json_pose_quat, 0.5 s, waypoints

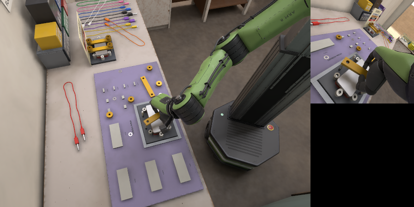R 422 -567 82, 0 -1 -100, -61 -79 1, 8, tips 18 31 106, 18 64 108, 7 44 63, -10 42 56. Base. Camera 739 -486 728, -49 -15 -86, -30 95 1
{"arm": {"position": [0.422, -0.567, 0.082], "rotation": [0.005, 0.946, -0.323, 0.004], "gripper": 0.008, "thumb": [0.018, 0.031, 0.106], "index": [0.018, 0.064, 0.108], "middle": [0.007, 0.044, 0.063], "ring": [-0.010, 0.042, 0.056]}, "base": [0.000, 0.000, 0.000]}

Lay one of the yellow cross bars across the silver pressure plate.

{"arm": {"position": [0.393, -0.591, 0.075], "rotation": [0.019, 0.887, -0.462, -0.008], "gripper": 0.000, "thumb": [0.018, 0.037, 0.104], "index": [0.018, 0.058, 0.105]}}
